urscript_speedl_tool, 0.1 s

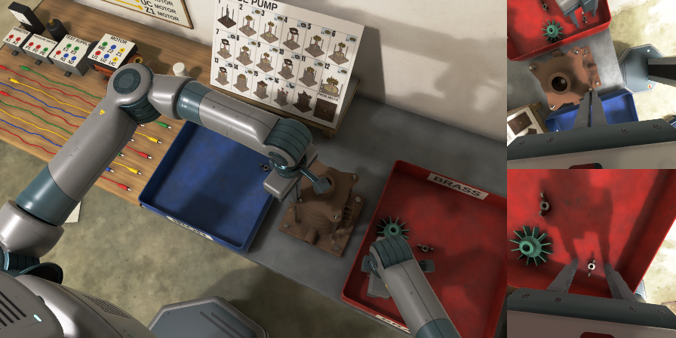R 175 1140 202, 0 100 0, -27 0 -96, 66. L -20 937 366, 0 100 0, -61 0 -79, 4. Base. Camera 1980, -11 90 42, 99 12 0

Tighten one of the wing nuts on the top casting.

speedl(in_tool([0.000, 0.000, 0.000, 0.00, 0.00, 0.00]), a=5) # right
rq_move(124) # right
speedl(in_tool([0.000, 0.000, 0.000, 0.01, 0.00, 0.33]), a=5) # left
rq_move(255) # left
set_base([0.000, 0.000, 0.00])
